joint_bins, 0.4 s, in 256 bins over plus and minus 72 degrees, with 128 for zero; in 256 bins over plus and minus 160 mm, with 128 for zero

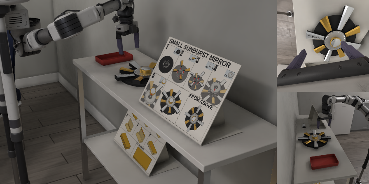R joints 77 112 -77 108 109 -94 97, 676 -159 156, 6 -7 -100, 90 44 3, 110. Torso joints 514. Base. Camera -85 -1776 698, 41 82 -39, 89 -45 0

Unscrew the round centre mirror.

119 125 122 115 126 126 177 255 129 128 128 128
